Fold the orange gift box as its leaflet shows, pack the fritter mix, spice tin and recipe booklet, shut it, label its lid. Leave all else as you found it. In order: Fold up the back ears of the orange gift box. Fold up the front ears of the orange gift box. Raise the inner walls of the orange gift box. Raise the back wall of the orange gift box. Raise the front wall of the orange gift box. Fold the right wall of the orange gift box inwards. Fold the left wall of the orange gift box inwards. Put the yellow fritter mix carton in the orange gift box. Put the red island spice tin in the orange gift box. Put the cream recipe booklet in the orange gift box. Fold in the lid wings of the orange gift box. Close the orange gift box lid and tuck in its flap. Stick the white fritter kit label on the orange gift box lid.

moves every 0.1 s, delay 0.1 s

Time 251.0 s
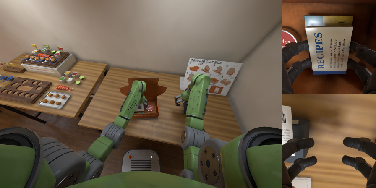C555 R579660339495600500400495500046t518469630i518531630m482531630r482470631e557614267 L497679344500600500400500499065t518541643i518460641m482461641r482542643e465628275 E500554

R495488503504494498500t500506500i500495500m500495500r500505500 Lt500495499i500507499m500506499r500492499
R492477506508488496500e495502496 Lt500499500i500501500m500501500r500499500e500499501
R490472507510485495500t500505500r500505500e495502495 Lt500501502i500499502m500499502r500501502
R489473507509485495500t500503500i500495500m500495500r500505500e496504497 Lt500502503i500499503m500499503r500502503e500499501
R489473508509485495500m500495500r500505500 L499496499t500502503i500498504m500498504r500502503
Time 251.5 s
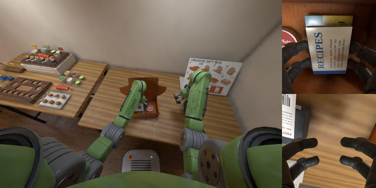C555 R575648343500599512402503480034t518475630i518525630m482526630r482476630e555614265 L497678345500600500400500499069t518543645i518457643m482459643r482544645e465626275 E500554

R491474508509485496500t500502500i500496500r500505500 L499491499t500503502i500498504m500498504r500502502
R491473508510485496500t500502500i500496500m500495500r500505500 L499480499t500505501i500494502m500494502r500504500
R490473507510485495500t500503500i500496500m500496500r500505500 L500470498
R490473507509485495500t500503500i500496500m500496500r500505500e499503501 L500465495t500503500i500497500m500496500r500503500
R491473507509485496500t500504500i500496500m500496500r500505500e500505504 L498466490500501499500
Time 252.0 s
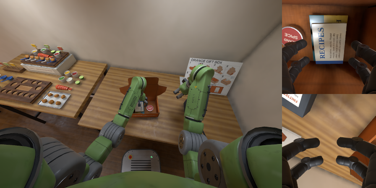C555 R570634348503595530412517455024t518479631i518519630m482519630r482483630e554613264 L497666344500600500400500499080t518548647i518452646m482453647r482548646e465622276 E500554

R491474508509485496500t500504500i500496500m500496500r500505500e500505506 L493474486500506499500
R490475508509485495500t500504500i500496500m500496500r500505500 L487483486500510499500m500499500
R487476507508485495500t500504500i500496500m500496500r500505500 L481492489500514499500
R483477507506484495500t500504500i500496500m500496500r500505500 L477496494501517499500
R479479507503484494500t500504500i500496500m500496500r500505500e497496511 L476497497501519498500
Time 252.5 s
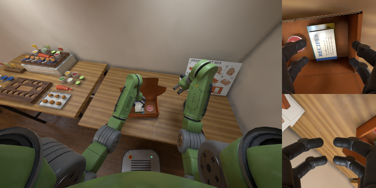C555 R563621354500590544433533434011t518486631i518513630m482513630r482491631e553614266 L488659339503600502403502523081t518548647i518451646m482452647r482549647e461619269 E500554

R477482507501484494500t500504500i500496500m500496500r500505500 L476497498500519498500
R474483507500484493500t500504500i500496500m500496500r500504500 L476498497501519499500
R472484506499484493500t500504500i500496501m500496501r500503500e492490514 L476498497501519499500
R470485504498484493500t500504500i500496501m500495501e491489515 L476497496501518498500e496498497
R470485505498483492500t500504500i500495500m500495500 L477497496501518498500
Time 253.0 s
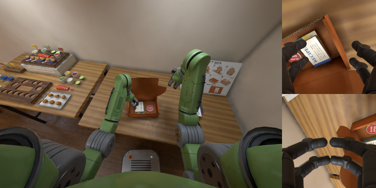C555 R548613357499591542460538417000t518492631i518507631m482508632r482494631e550609273 L475658337507600501417505555081t518548647i518451646m482452647r482549647e456618265 E500554

R471485505498483492500t500502500i500498500m500498499e489484513 L476498497501519499500e496501497
R471485505498484493500t500504497i500493496m500492495r500509495 L476497498501519499500
R471485506498484493500t500506496i500490494m500489493r500511493e488484514 L477496498501519498500e497499499
R470486506497485493500t500502499i500497498m500495498r500505498 L477496499501519498500
R469489505497487494500r500504498e486484514 L477493504502518498500e497498501
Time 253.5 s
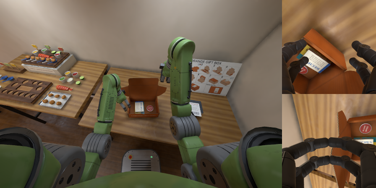C555 R534606360500593538490538408000t518494630i518505630m482507631r482495631e543600280 L464657337511599500439506579081t518548647i518451646m482452647r482549647e452617263 E500554

R468493504496490496500t500501499m500496498r500503498 L477491508502518497500
R465499504493494498500m500496497r500503497 L478489513502518497500
R463502504492497500500t500501499 L478488515503519496500
R462505504491499500500m500497497 L478488516504518496500
R465505503492500500500m500497498 L479488516503517496500
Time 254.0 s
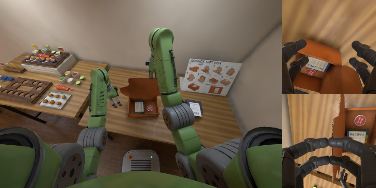C555 R513607363501597523501523403000t518493630i518506631m482507630r482495631e535590287 L451650345518598500472505596081t518548647i518451646m482452647r482549647e448611270 E500554

R479503500495500501500r500503498 L486488519503516497500
R493501498t500501499m500497498 L494489524503514497500
R501499498 L505492529503511497500
L512494530503508497500
L510496520
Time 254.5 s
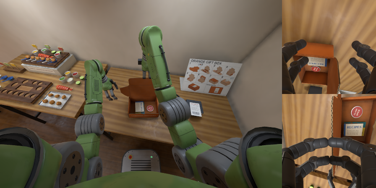C555 R509607363500598521501521402000t518493630i518506630m482507630r482495630e532587289 L451647358524597499493502600081t518548647i518451646m482452647r482549647e445605284 E500554

Rm500498498 L505498506502501500500
Rr500502498 L501499499
hold
hold
hold
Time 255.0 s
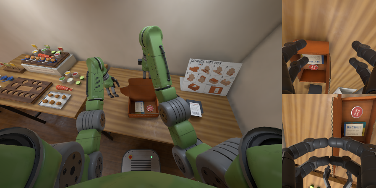C555 R509607363500598521501521402000t518493630i518506630m482507630r482494630e533588289 L452646360524597501494501600081t518548647i518451646m482452647r482549647e446605285 E500554

R502500500 L502500499
R503500500m500498499 L502500499
L502500499
hold
hold
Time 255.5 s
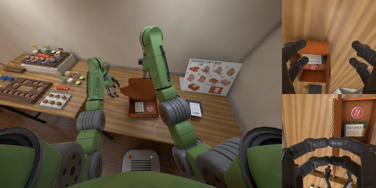C555 R510607363500598521501521402000t518493630i518506630m482507630r482494630e533588289 L452646360524597501494501600081t518548647i518451646m482452647r482549647e446606285 E500554

hold
R501506497 Lt500495499i500506499m500505499r500495500
R501513496 Lt500490492i500512491m500511491r500489492
R501514497 Lt500489490i500513488m500512488r500488490
R501511498 Lt500490488i500512486m500512486r500488485
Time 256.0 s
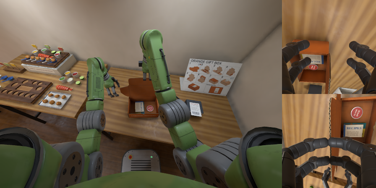C555 R510612362500598521501521402000t518493630i518506630m482507630r482494630e533592288 L452646360524597501494501600057t518537638i518465637m482464637r482537639e446606285 E500554

R501509498 Lt500489490i500510491m500511491r500489490
R501507497 Lt500492494i500510496m500511496r500489494
R501506491503499500500 Li500508499m500509499r500490499
R501507484505499500500r500503499 Lt500498500r500495500
R501510477507500500500t500507496i500489493m500489493r500512493 Lt500497500i500503500r500496500
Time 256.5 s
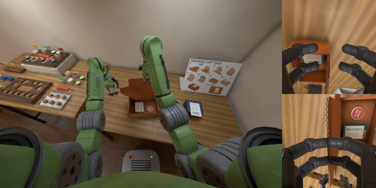C555 R510615358499596527501527404000t518493629i518506630m482507630r482495629e534598284 L452646360524597501494501600035t518528631i518477631m482477631r482523631e446606285 E500554

R501515472509500500500t500513492i500480485m500480486r500521486 Lt500494500
R501523473509500500500t500516489i500476480m500476481r500525481e508535465 Lt500499499i500505498m500504498r500495498
R501530477508500500500t500515490i500476481m500476482r500525482e505519480 Lt500499500i500501500m500500499r500499500e500497501
R501538484506500499500t500514491i500476482m500476483r500525483 Lt500499499i500503499m500503499r500497499
R501538490506500500500r500524483 Lt500497500i500498501m500498501r500502501
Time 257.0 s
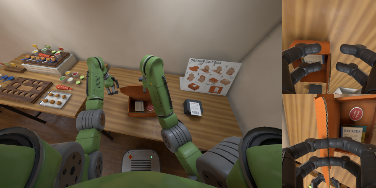C555 R510623349500591541501541409000t518495628i518505629m482506629r482496628e538613269 L452645361524597501494501600029t518524630i518480630m482479630r482520630e446604287 E500554

R501536496504500500500t500514490
R501533501504500500500r500524482 Lm500498501
R501529505504500500500t500515490m500475482 L500499498500500500500r500501500
R501525508503500500500m500475481
R500515506502500500500
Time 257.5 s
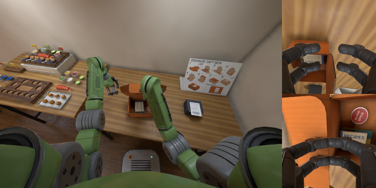C555 R510640350499588548501548412000t518495629i518505630m482506630r482496629e540626262 L452646360524597501494501600028t518522630i518478631m482478631r482522631e446604286 E500554

R500506503r500525481
Rt500512490i500479483m500477483r500522483
Rt500508493i500484488m500483488r500517488
R501499497t500505495i500488491m500486491r500513491
R504494487499500499500t500500497i500495494m500494494r500505494e501504498 Le500499501
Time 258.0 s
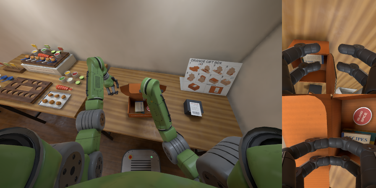C555 R510640350499587548501548413000t518494628i518505629m482506630r482496629e541627261 L452646360524597501494501600028t518522630i518478631m482478631r482522631e446604286 E500554

R507489477498500499500t500488502i500510500m500508499r500490499
R512487472497500500500t500482503i500520502m500518501r500480501
R518488472496500501500t500483504i500520503m500519502r500480503
R529492474494499502500t500488503i500513502m500513502r500487502
R540496479493498504500i500504501m500505501r500495501
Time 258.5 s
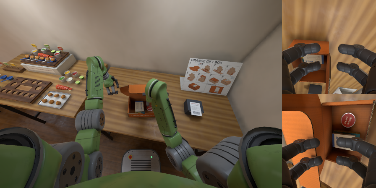C555 R519634336498590543501543410033t518475631i518523631m482524630r482477630e545625253 L452645360524597500494501600028t518522630i518478631m482478631r482522631e446603286 E500554

R546500487492498505500t501498501m500500501r500499500
R548503495492498504500t501502499i500499500m500499500r500501500
R548505503493499504500t500504498
R547506509494499505500
R545507515493499505500t500502499i500499500m500499500r500501500
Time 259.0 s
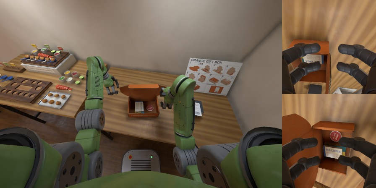C555 R543636335488594531501531405032t518476631i518524631m482524631r482476630e550621252 L452645360524597501494501600028t518522630i518478631m482478631r482522631e445603286 E500554

R540508521490499505500
R534509529488499504500t500502500i500499500m500498500r500501500
R528510536487499503500r500501500
R520510539487500503500t500501500i500499500m500499500
R512509538488502503500e513476552
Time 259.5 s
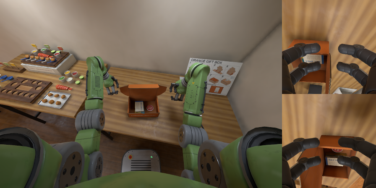C555 R560642351478597508501509400029t518478630i518523631m482522631r482478630e557609276 L452645360524597501494501600028t518522630i518478631m482478631r482522631e445603285 E500554

R499508533492503502500e506480540 Le500499501
R490506527495504501500e501489531
R490504515e499498517
R494500505501502500500
R498499499
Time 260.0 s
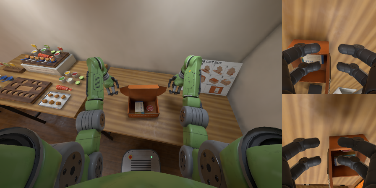C555 R558646362476597500496499400028t519478630i518522631m482522631r482478630e559604289 L452646360524597501494501600028t518522630i518478631m482478631r482522631e446604285 E500554

hold
hold
hold
R499500500
R498499500
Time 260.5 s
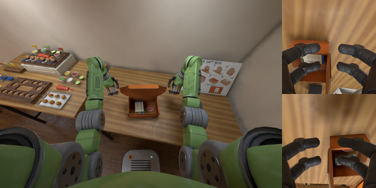C555 R558646362476597500496499400028t519478630i518522631m482522631r482478630e559605289 L452646360524597501494501600028t518522630i518478631m482478631r482522631e445604285 E500554

hold
hold
R500500498
hold
R497499499t500504500i500495500m500495500r500505500 L502499499t500495500i500505500m500505500r500495500
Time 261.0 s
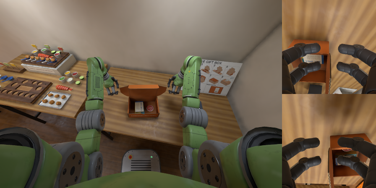C555 R558646362476597500496499400028t519478630i518522631m482522631r482478630e559605289 L452646360524597501494501600028t518522630i518478631m482478631r482522631e445604285 E500554

R491499499 L506499500500499500500
R486499498t500504500i500495500m500495500 L510500500i500505500m500505500r500495500
R486500498500500501500t500503500i500495500m500495500r500505500 L512500500500499499500t500497500i500505500m500505500r500495500
R487499498500501502500i500495500m500495500r500505500 L512500499500499498500i500505500m500505500r500495500
R487500498500501503500t500503500i500495500m500495500 L512499499500499497500t500497500i500505500m500505500r500495500
